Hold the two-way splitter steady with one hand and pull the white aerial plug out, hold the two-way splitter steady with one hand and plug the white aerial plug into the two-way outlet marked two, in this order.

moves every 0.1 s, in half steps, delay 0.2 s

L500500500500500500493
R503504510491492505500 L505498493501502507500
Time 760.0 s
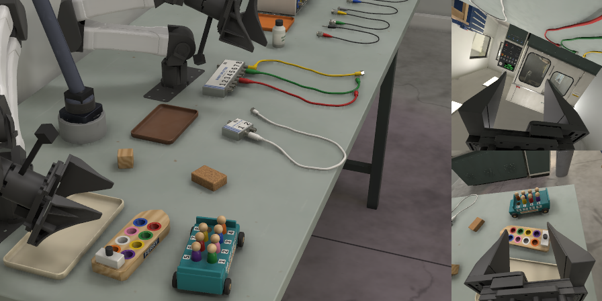C531 R449664487589544494488510401075 L517663635582528450544527586075

R507508528476478512500 L513498484500504518492
R516512551456458518500 L514500460502514540500
R527512574435438525500 L511506431505526563493
R537512589419424525500 L505512408511540579500
R545510593407416522500 L494522394517552590493
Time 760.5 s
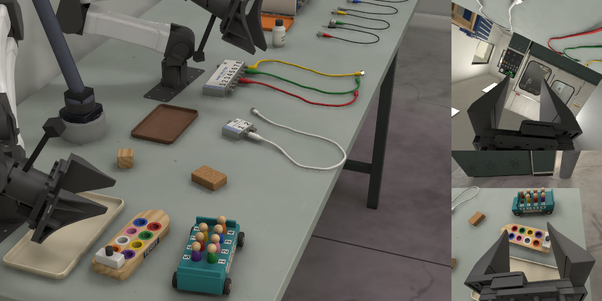C531 R451664491588547498498500400075 L517664631574538444545533583053

R548512590403412517500 L477536392523560595500
R550514586401410511500 L459548396530564597493
R553516583400408504500 L447554404534566596500
R554518585401406499500 L440558414540568594492
R558518587401404490500 L445560426541562585500
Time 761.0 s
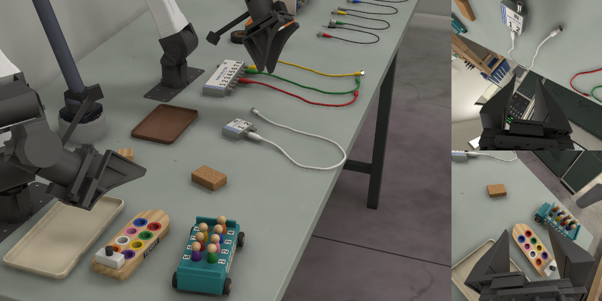C531 R460664511579558520551456426075 L519667610522572434550550571039

R559518588402402484500 L451558440541556572500
R561518587404400478500 L462550456534544555500
R561520587408398472500 L476540468525532537500
R561522587409396468500 L486526480516520523500
R559524588414394464500
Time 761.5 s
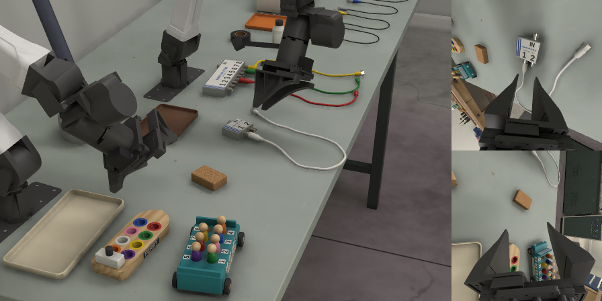C531 R470666532565568534573432498075 L515679594468583454551556565031

R559524588416390460500 L494504499
R558526587419390458500 L495500504503504503500
R559528588421388454500
R561528590424386451500
R561530590427386449500
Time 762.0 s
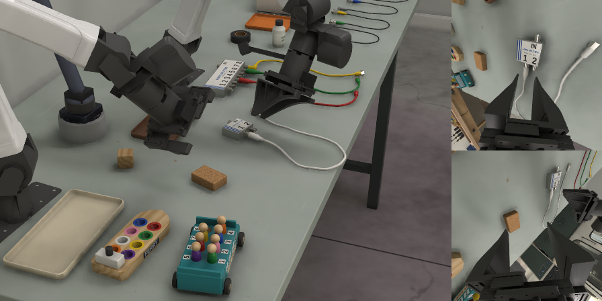C531 R479669552553574541536436568075 L514681592459582460551557565031

R563530590432384445500
R563532590435386442500
R565532592439386441500
R561532590447396445500
R554530582457408450500
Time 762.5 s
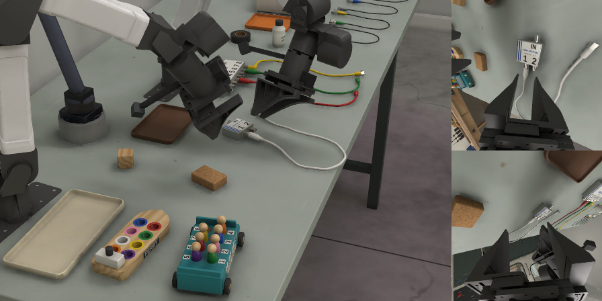C531 R489675572544577546465468588075 L514681592459582460551557565031

R542526567467430460500
R529520548478452474500
R520512530
hold
R509502505496494493500
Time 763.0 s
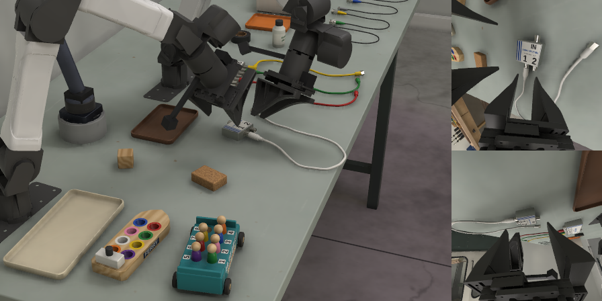C531 R495680587539578549423498564075 L514681592459582460551557565031

R508500501
R508500501499498496491 L498500501500502500495
R514504507503500497500 L501504492498498501500
R518512516510502500500 L504510479495492507500
R525526524516504500500 L506518467493488511500
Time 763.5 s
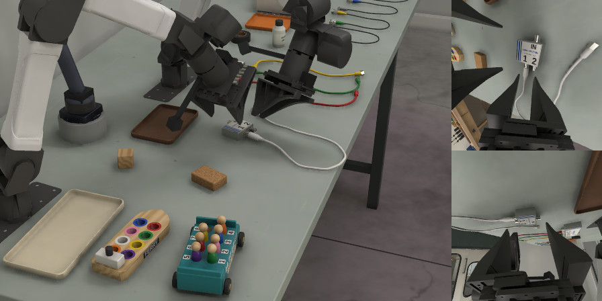C531 R496681588539578549421501561066 L513681592459582460551557565026

R527542530518504500500 L506526459493484514500
R524548527515504503500 L502528462494486515500
R516544520511504504500 L497524471
R511528514507502502500 L498518481498492510500
R506514511
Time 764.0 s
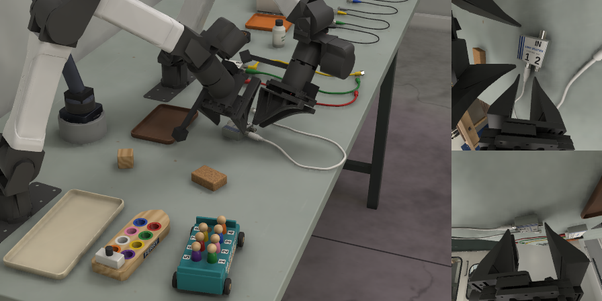C531 R499688590538576552422496563066 L514685588456579457544560567026

L498504491
R502502506503500500460
R502502506503500500460
R501502504503500500460
R503502503503500500490
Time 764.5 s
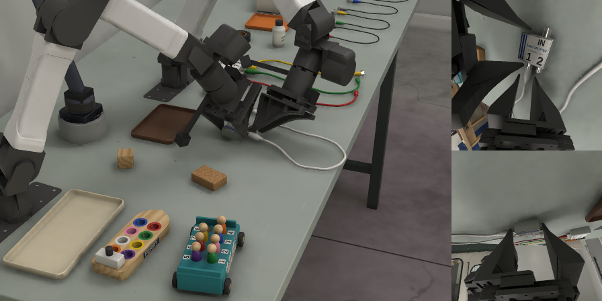C531 R500690591538576553423495563047 L514687587455578456541561567026

R503502503503500500490
R501502504503500500490
R501502504
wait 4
L497512490500498500495
L495524484500498500493
L492526484501498502500
L493520485501498502500
L497512490
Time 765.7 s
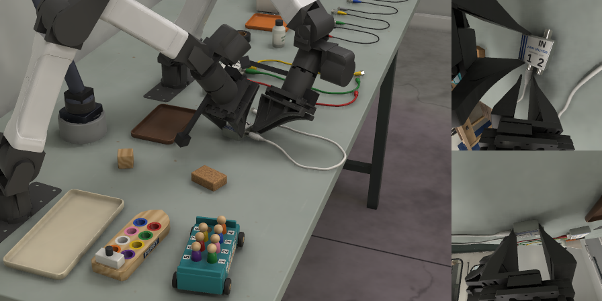C531 R500690591538576553423494563044 L513688586455578457541561568019

L496506493
hold
L499502496501498502481
hold
L496498493498498504500
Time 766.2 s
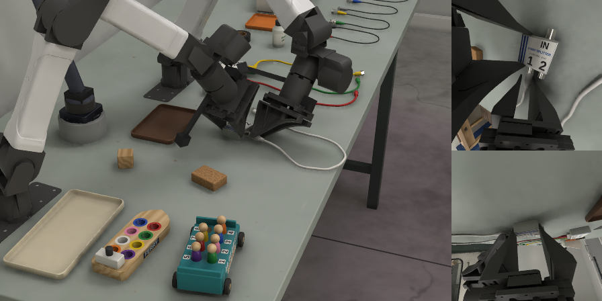C531 R500690591538576553423494563044 L512690585455578457541561568019

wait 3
R449536485490498526500 L524500475487498490500
R402562469482494548500 L553502457475496476500
R382568470483492558500 L580504440466496461500
R372566473485490561500 L602504422457496450500
R373562477 L611504414454496444500
R374560476488492559500 L618502411452494441500
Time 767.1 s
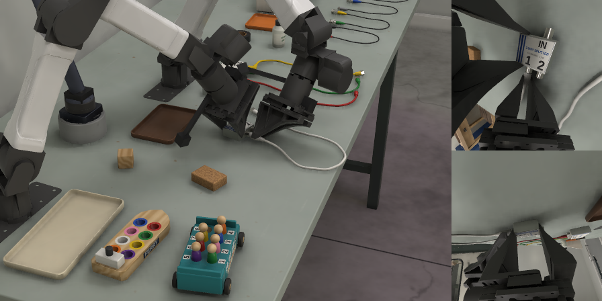C531 R499691592536577553422494563044 L513691585456579457542560568011

R374556479490492560500 L620504410452498441500
R379554478488492559500 L611504417456502446500
R411554464483500545500 L554498471484504477500
R444552450476506530500 L508496522508504506500
R455550449476508525500 L477496557523504528500
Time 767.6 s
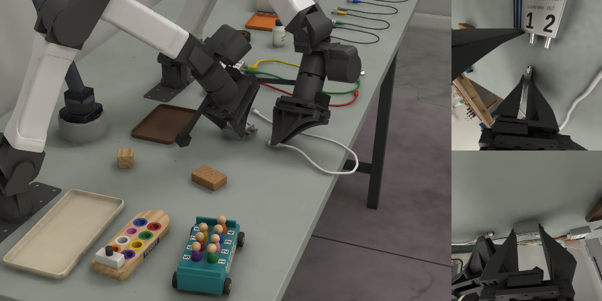C531 R498692592535577553422493562044 L525691576473578443553562559011

R459546453479506522500 L457498577532504539500
R463542461481506521500 L448498576530504540500
R463538468484504518500 L448496563526504535500
R462536469 L460494543519504526500
L475494526513502515500
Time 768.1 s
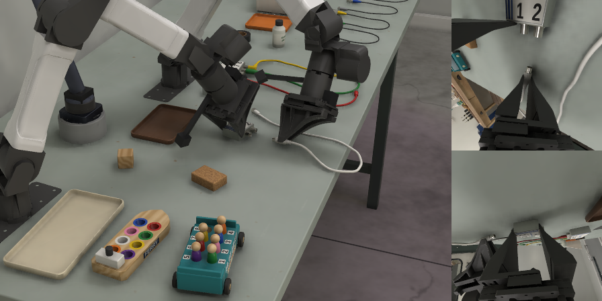C531 R499691591537577552423494563044 L526691581466579449549561562011

hold
R461540468484504521500
hold
L495502504
L491502505504500499500
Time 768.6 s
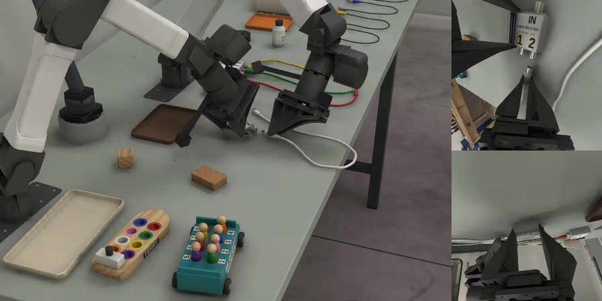C531 R500691591537576553423495563044 L521690586458578455542561567011

L485502504506498498500
L487500503
L493500501505496496500
hold
hold
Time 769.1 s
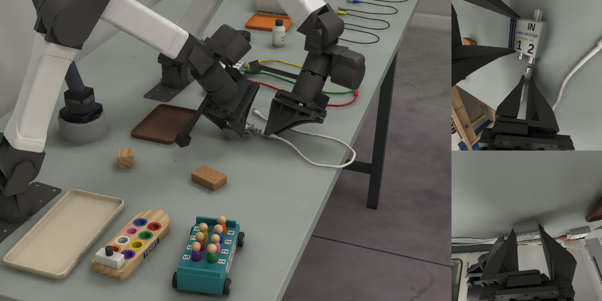C531 R500691591537576553423494563044 L519690587457579456542560568011

L504500499
hold
hold
L502500506502496499500
L502500512
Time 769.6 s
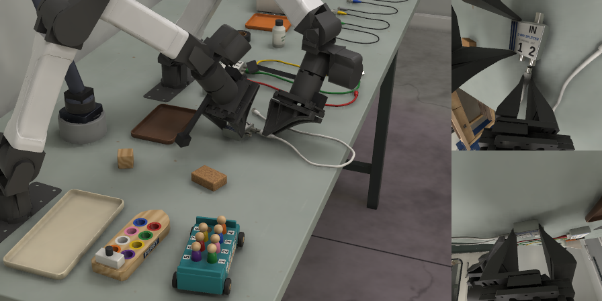C531 R500691591537576553423494563044 L518690587458580457542560569011

L500500513503496500500
L496498511
L489498514507498505500
L482498520511500507500
L481498521512500508500
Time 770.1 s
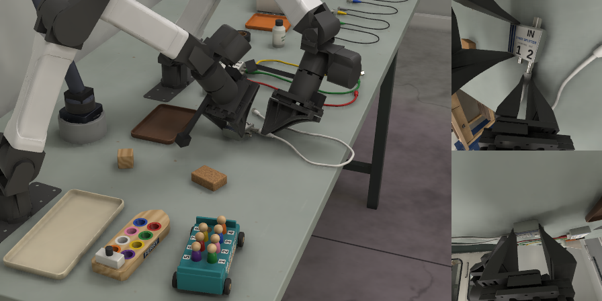C531 R500691591537576552423494563044 L518690589458580456540559570011

hold
hold
L482498520512502508500
L482500520
hold
hold
hold
L480498519
L477496516510500510500
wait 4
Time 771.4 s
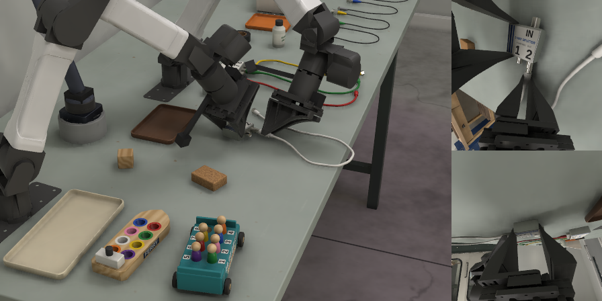C531 R500691591537576553422495563044 L517691589458580457541559570011

L473490514510500515500
L469484513508498519500
L468484511
hold
hold
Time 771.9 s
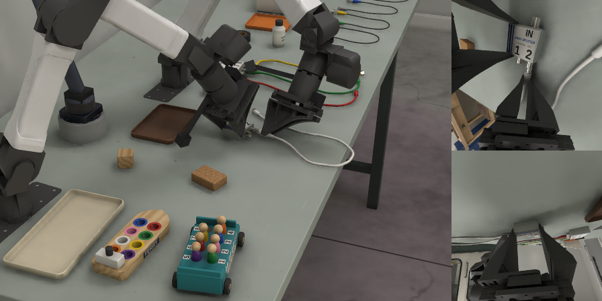C531 R500691591537576553422494563044 L517691589458580457541559570011

L464480509506498521500
L459476507505496525500
L458474506
hold
hold
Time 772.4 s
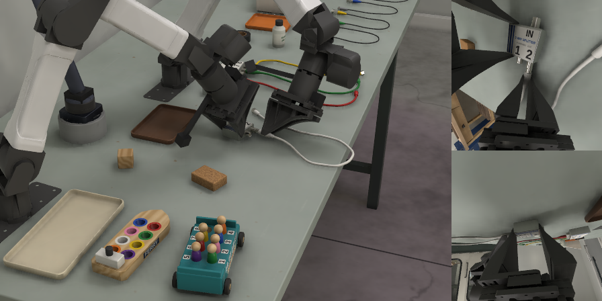C531 R500691591537576553422494563044 L517690589457580457541559570011

R475546441473514514500 L438472532517498530500
R491552417464522509500 L415466557526500538500
R507550401456530503500 L395452570535502549500
R522546391453534497500 L380438580542502558500
R524544390453536497500 L378436579545502564500
R522544391453534497500 L380434577
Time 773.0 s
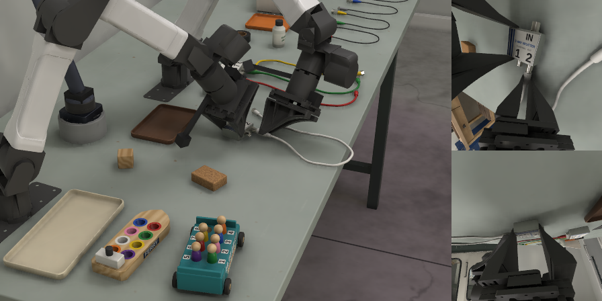C531 R500691590538576552423495563044 L516691590458580457541559570011

hold
R520544395
R516544399455532498500 L395436568540500558500
R494550414459524507500 L423454548528500544500
R470552434467516517500 L456472525515500524500
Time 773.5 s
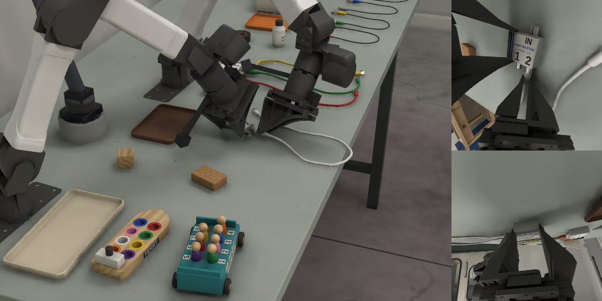C531 R501691590539576552423495564044 L514691591457580458540559570011

R453546461478506523500 L493490504502500506500
R445534486490498526500 L521500485491498492500
R466516497497498515500 L517500489492498494500
R493500501500500503500 L503498497497498500500
R497498500501502502500 L499496498498500501500
R499500496 L494496499500500503500
hold
hold
R496504495498502501516 L497496500500500503510
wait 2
R499502498498502501500
R498494494 L501492504501500502504
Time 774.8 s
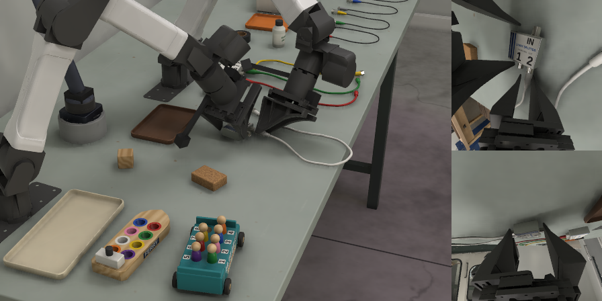C531 R500691591538576554422494563060 L515690590458579456541560569021

R494480487 L506480511
R486456473498502501509 L516456520502500499510
R477426457 L527426533
R468410446498502501509 L530404543503502500507
R460410442498500504500 L526398548
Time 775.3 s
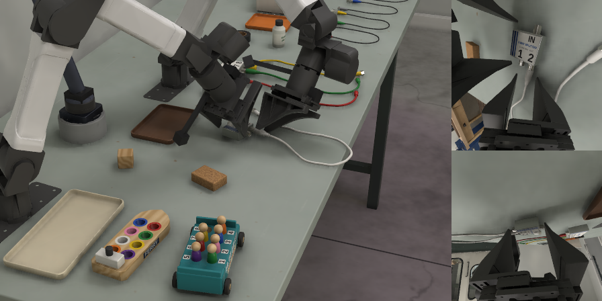C531 R499687590539575554423495563069 L517687590458579455540560569035

R458428449 L514410548
R461450459 L501430543506506508500
R469472471 L492452535
R476486483496496508500 L488472523
L489486514504504505503
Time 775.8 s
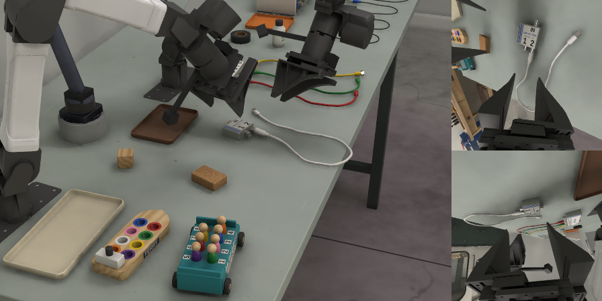C531 R496671581541574553424496565073 L524672596460580454541560569042

L492492509
hold
hold
hold
hold
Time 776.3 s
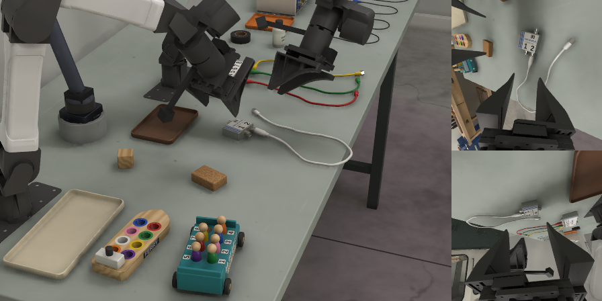C531 R494671579538576552424494564073 L523669598457579456540560569045

hold
hold
hold
hold
hold
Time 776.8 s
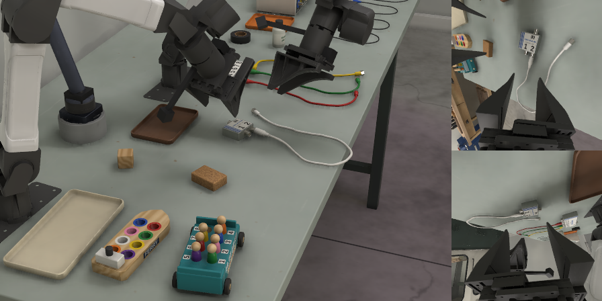C531 R494671579538576552424494564073 L523669598457579456540560569045

hold
hold
hold
hold
hold
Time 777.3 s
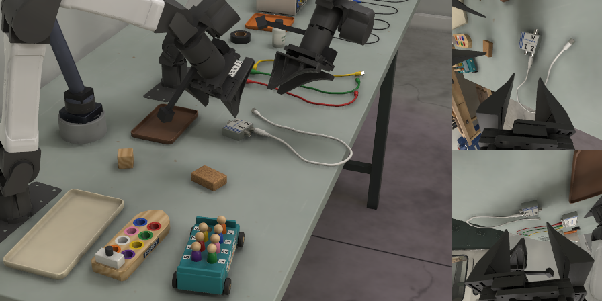C531 R494671579538576552424494564073 L523669598457579456540560569045

done
